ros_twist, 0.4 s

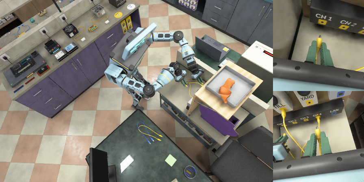R 613 9 295, 63 -18 -76, -28 -96 -1, 12. L 723 172 164, 63 -18 -75, -29 -96 -1, 11. Base. Camera 787 -759 1677, -34 32 -88, 85 51 -14

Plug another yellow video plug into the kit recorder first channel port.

right_twist: {linear: {x: 0.000, y: 0.000, z: 0.000}, angular: {x: 0.00, y: 0.00, z: 0.00}}
right_gripper: {position: 0.000}
left_twist: {linear: {x: 0.022, y: -0.008, z: -0.009}, angular: {x: 0.00, y: 0.00, z: 0.00}}
left_gripper: {position: 0.000}
cmd_vel: {linear: {x: 0.000, y: 0.000}, angular: {z: 0.000}}
